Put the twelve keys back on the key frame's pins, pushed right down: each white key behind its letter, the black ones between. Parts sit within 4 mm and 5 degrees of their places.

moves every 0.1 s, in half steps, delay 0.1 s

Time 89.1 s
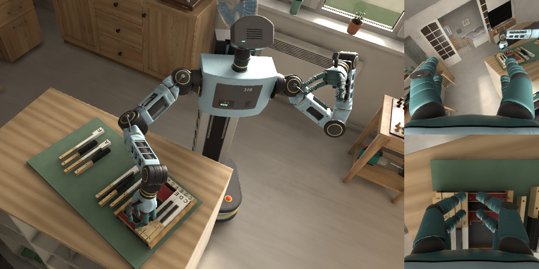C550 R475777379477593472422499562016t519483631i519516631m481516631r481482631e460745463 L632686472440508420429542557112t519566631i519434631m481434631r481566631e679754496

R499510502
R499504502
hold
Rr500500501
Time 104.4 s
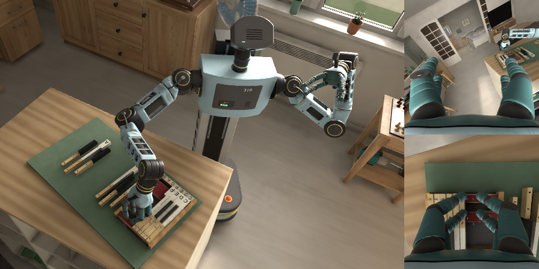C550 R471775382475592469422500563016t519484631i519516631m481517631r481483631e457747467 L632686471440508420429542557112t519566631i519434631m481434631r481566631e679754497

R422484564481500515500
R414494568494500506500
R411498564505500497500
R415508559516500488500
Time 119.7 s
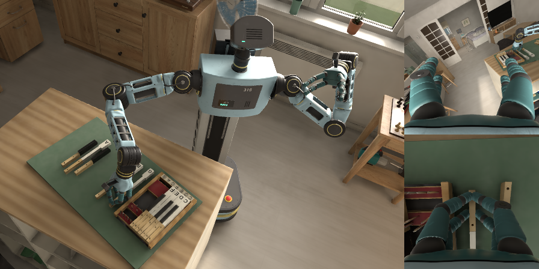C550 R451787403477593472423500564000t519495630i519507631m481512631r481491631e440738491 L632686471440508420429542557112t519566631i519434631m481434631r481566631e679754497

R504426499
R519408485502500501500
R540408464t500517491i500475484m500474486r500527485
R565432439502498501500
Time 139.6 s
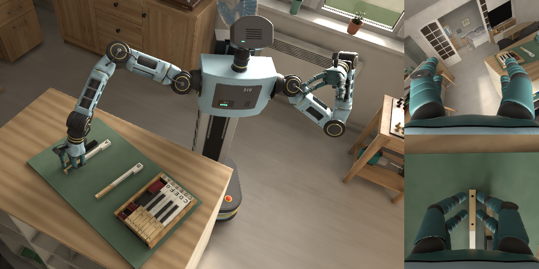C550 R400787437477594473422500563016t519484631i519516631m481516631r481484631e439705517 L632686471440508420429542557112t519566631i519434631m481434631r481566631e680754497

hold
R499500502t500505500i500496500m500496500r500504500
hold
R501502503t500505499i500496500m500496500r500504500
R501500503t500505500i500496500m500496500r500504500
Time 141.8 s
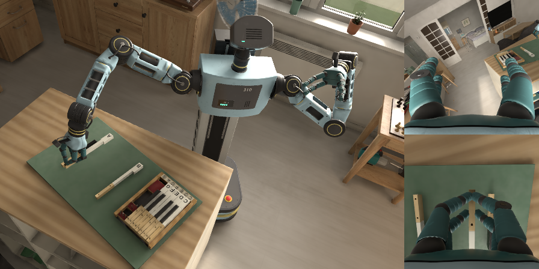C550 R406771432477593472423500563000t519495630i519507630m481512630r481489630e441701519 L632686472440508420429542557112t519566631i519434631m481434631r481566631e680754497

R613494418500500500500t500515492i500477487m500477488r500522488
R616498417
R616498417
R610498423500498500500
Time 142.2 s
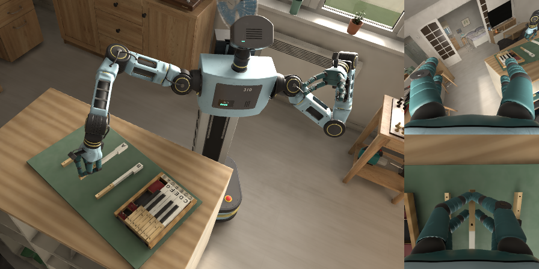C550 R424770419477594473422499563000t519495630i519507631m481512630r481490630e439705511 L632686471440508420429542557112t519566631i519434631m481434631r481566631e679754496

R594500433e488676417
R586502439t499518490i500473483m500473485r500526485e513708405
R590500434498502499500t499520488i500470480m500470482r500529482
R603500423t500521487i500469478m500468480r500531481
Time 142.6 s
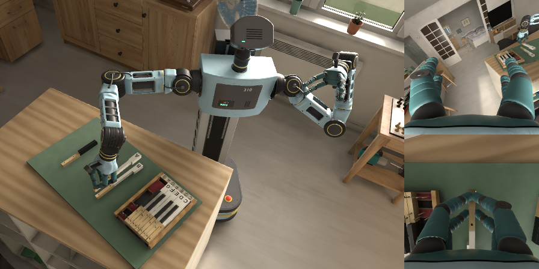C550 R437770409477594474422498562000t519495630i519507631m481512630r481490630e437728499 L632686471440508420429542557112t519566631i519434631m481434631r481566631e679754496

R617500415
R618500415
R606502428
R587504443499498502500t500519489i500471482m500471483r500528484
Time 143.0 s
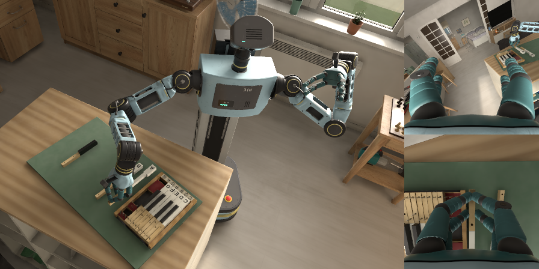C550 R455771395477594474423499563000t519495630i519507631m481511630r481490630e447747480 L632686471440508420429542557112t519566631i519434631m481434631r481566631e679754497

R563506459t500521487i500469478m500469480r500530481e539502449
R542506471t500518490i500473483m500473485r500526485e525496468
R524508484t500516491i500476486m500476487r500523488e509490484
R511510493t500515492i500477487m500477488r500522489e501494496
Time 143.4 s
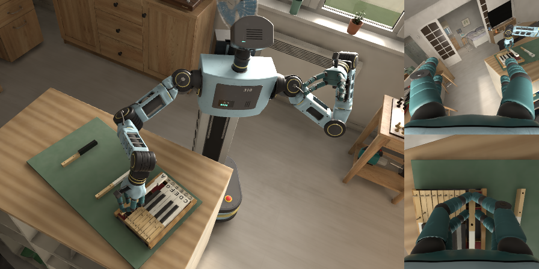C550 R466772388476594474422498563000t519495630i519507631m481512630r481490630e454749470 L632686471440508420429542557112t519566631i519434631m481434631r481566631e680754497

Re497496501
Rr500522488
hold
hold
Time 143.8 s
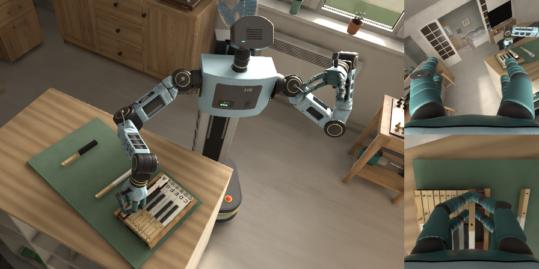C550 R466773387477594474422498563000t519495630i519507631m481512630r481489630e455748470 L632686471440508420429542557112t519566631i519434631m481434631r481566631e679754496

R501502504
R503506505500498500500
R503510505
R501512503
R501514504
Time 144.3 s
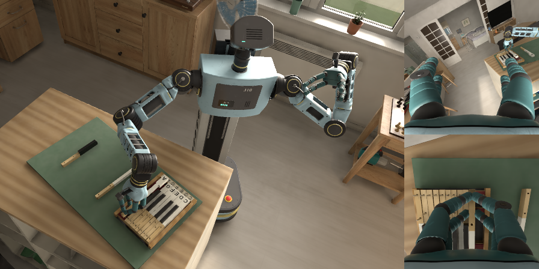C550 R467774388477594473422498562000t519495630i519507631m481512630r481489630e454748470 L632686471440508420429542557112t519566631i519434631m481434631r481566631e679754496

R499516504
R498516506497500501500
R499514504495500503500
R499510504t500516491i500476485m500475487r500524487
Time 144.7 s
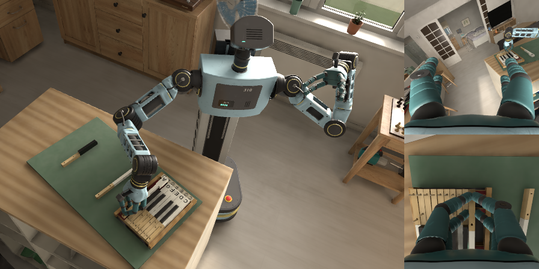C550 R467777388477593473422498562000t519495630i519507631m481512630r481489630e454749471 L632686471440508420429542557112t519566631i519434631m481434631r481566631e679754497

Rt500515492i500477487m500477488r500522488
Rt500516491i500476485m500475487r500524487
Rt500518489i500473482m500472484r500527484
Rt500520488i500470480m500470482r500530482
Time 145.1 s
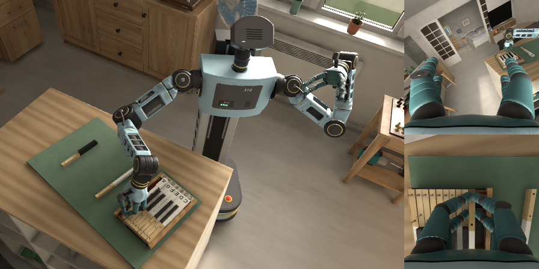C550 R467778388476593471422499562000t519495630i519507631m481511630r481490630e453750472 L632686471440508420429542557112t519566631i519434631m481434631r481566631e679754497

Rt500521487i500469478m500468480r500531480
Rt500516491i500475485m500475487r500524487
R501502504499500502500t500506497i500491496m500491496r500509496
R501502504497500503500t500499500i500501500m500501500r500499500
Rt500497500i500504500m500503500r500497500
R501502504t500495500i500506500m500505500r500495500
Rt500491500i500507500m500508500r500493500
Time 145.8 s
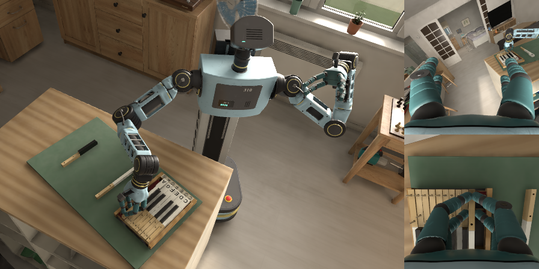C550 R467778388475592470422499562000t519494631i519508631m481513631r481487631e453750472 L632686471440508420429542557112t519566631i519434631m481434631r481566631e679754496

R501498504i500506500m500509500r500492500
R501488503m500505500r500492500
R499478504t500498500m500498500r500492501
R486478506503500497500m500495500r500494501
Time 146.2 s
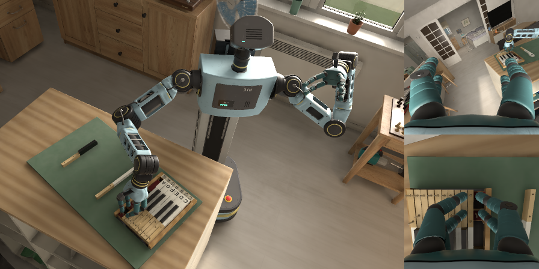C550 R466778388474592470422499562013t519486631i519515631m481521631r481483630e453750473 L632686471440508420429542557112t519566631i519434631m481434631r481566631e679754496

R468486509504502493500r500500501
R466504508504502493500r500506500
R477518506
R491520503r500505500
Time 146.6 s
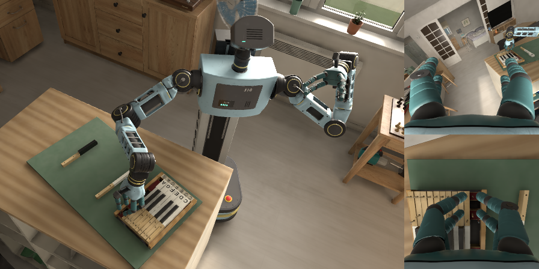C550 R463776389477593472422499563015t519484631i519516631m481517631r481479631e452748473 L632686472440508420429542557112t519566631i519434631m481434631r481566631e679754497

R497516501
hold
hold
hold
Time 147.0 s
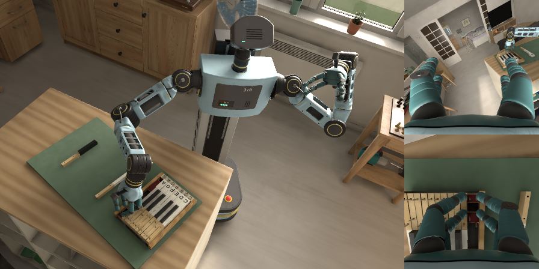C550 R462778389477593472422500563015t519484631i519516631m481516631r481484631e451749474 L632686472440508420429542557112t519566631i519434631m481434631r481566631e679754497

hold
R496486507494500505500
R489468515489500509500
R468458534480500517500
R445460556475500521500
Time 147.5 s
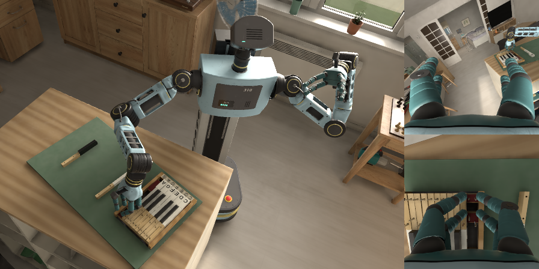C550 R461777390476592470422500563015t519484631i519516631m481516631r481484631e450748475 L632686471440508420429542557112t519566631i519434631m481434631r481566631e679754496

R421474578470500524500
R405484590470500524500
R401490595475498519500
R399494596483498516500e491284631
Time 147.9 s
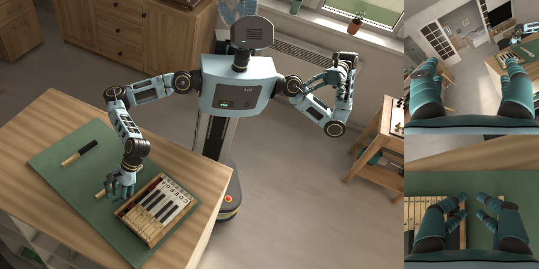C550 R450772399465583456423500563015t519484631i519516631m481516631r481484631e439737493 L632686471440508420429542557112t519566631i519434631m481434631r481566631e679754496

R396494598e519314613
R389496600497500501500
R385498600506502494500
R382498597514502490500
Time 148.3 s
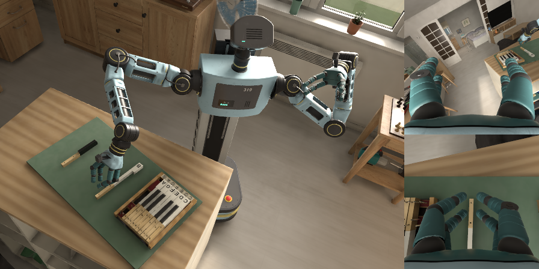C550 R434771413460576450422500562015t519484631i519516631m481516631r481484631e439706512 L632686471440508420429542557112t519566631i519434631m481434631r481566631e679754496

R381498595520502483500
R382500591525502481500
R385506588525500479500
R390516585525500479500
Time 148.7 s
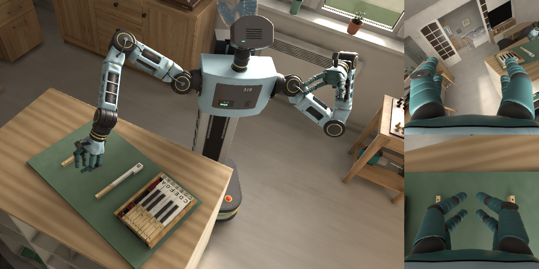C550 R416772428465583457422500563015t519484631i519516631m481516631r481484631e444696522 L632686472440508420429542557112t519566631i519434631m481434631r481566631e679754496

R406528573522500482500
R423536560519500485500
R444534545514500490500
R463528532511500493500
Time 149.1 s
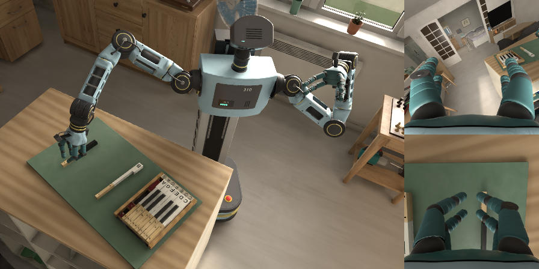C550 R400775441475591468422501563015t519484631i519516631m481516631r481484631e443699524 L632686472440508420429542557112t519566631i519434631m481434631r481566631e679754496

R479520521
R490516512
hold
R499506502
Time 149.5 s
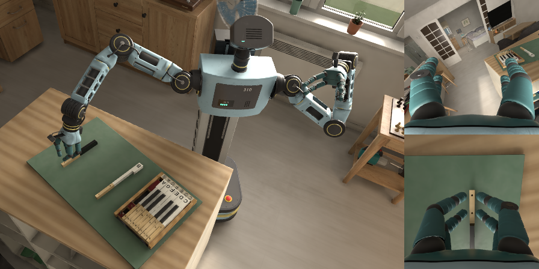C550 R395779444478593472422500563015t519484631i519516631m481516631r481484631e441702523 L631686471440508420429542557112t519566631i519434631m481434631r481566631e679754496

hold
R501500503
hold
hold
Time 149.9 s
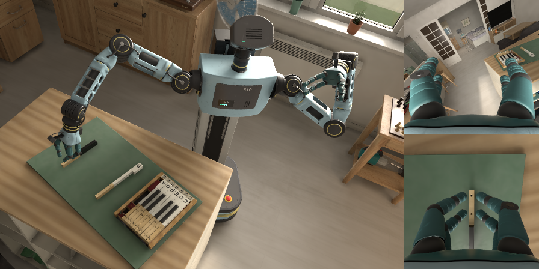C550 R395781445478593472422500563015t519484631i519516631m481516631r481484631e441702523 L632686471440508420429542557112t519566631i519434631m481434631r481566631e679754496

R501510503
R501520503
R501530503
R499530502
R500526500
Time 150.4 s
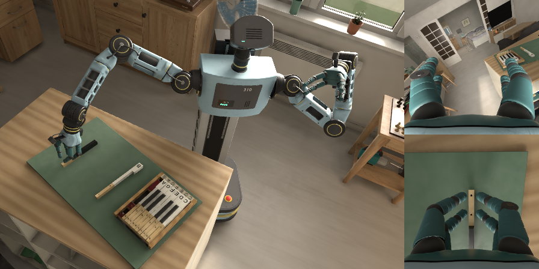C550 R395783445478593472422500563015t519484631i519516631m481516631r481484631e441702522 L632686471440508420429542557112t519566631i519434631m481434631r481566631e679754496

R502522501
R501514503
hold
hold
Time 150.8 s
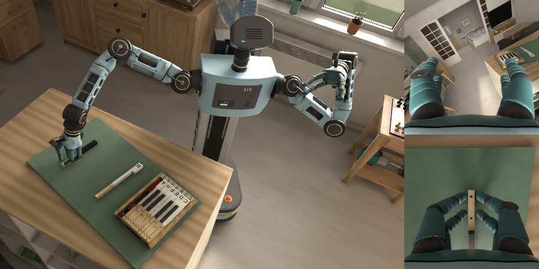C550 R395787445478593472422500563015t519484631i519516631m481516631r481484631e440704521 L632686471440508420429542557112t519566631i519434631m481434631r481566631e679754496

hold
hold
R502500501t500504500i500496500m500496500r500505500
hold
Rr500505500
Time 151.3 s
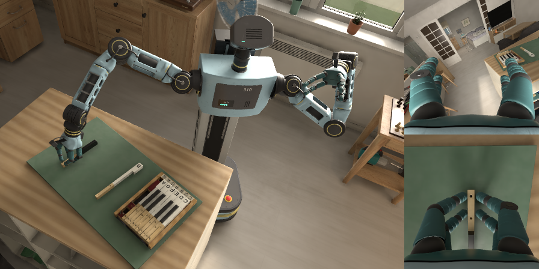C550 R395788445478593472422500563012t519486631i519514631m481515631r481486631e440704521 L632686471440508420429542557112t519566631i519434631m481434631r481566631e679754496

Rt500504501i500496501
Ri500496500m500501500r500500499
R499500502t500504500i500495500r500500499
Rt500506500i500495500
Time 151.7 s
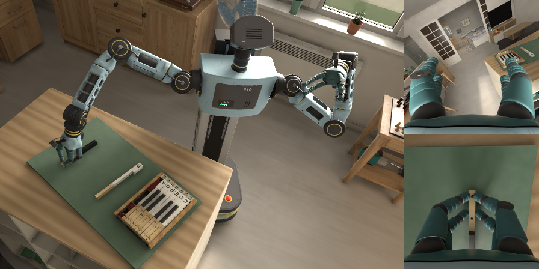C550 R395788445478593472422500563003t519491631i519510631m481514631r481487631e440704521 L632686471440508420429542557112t519566631i519434631m481434631r481566631e679754496

Ri500495500
Rt500504498i500494497m500493498r500508498
Rt500511493i500482489m500480491r500520491
Rt500519487i500471480m500469482r500530482
